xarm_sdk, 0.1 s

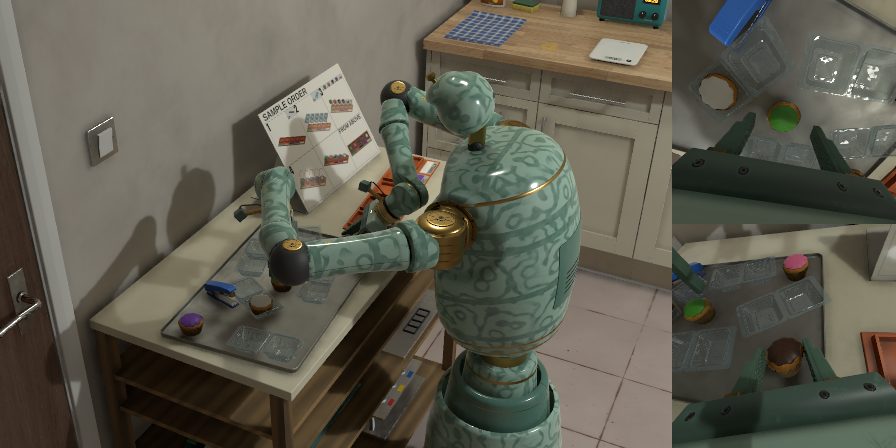R 423 24 45, 70 25 -66, 34 -94 0, 51. L 499 225 78, 0 -1 -100, 22 -97 1, 76. Base. Camera -431 1733 1275, 39 -76 -53, -89 -45 -1
right.set_servo_cartesian([422.5, 23.8, 45.0, 179.8, -48.3, 19.7])
right.set_gripper_position(393)
left.set_servo_cartesian([498.9, 225.0, 77.7, 179.6, 0.0, 13.0])
left.set_gripper_position(590)
base.move(0.0, 0.0, 0.0)

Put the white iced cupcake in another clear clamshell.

right.set_servo_cartesian([421.1, 22.9, 39.3, 180.1, -49.8, 19.5])
right.set_gripper_position(555)
left.set_servo_cartesian([499.0, 225.1, 77.7, 179.6, 0.0, 13.0])
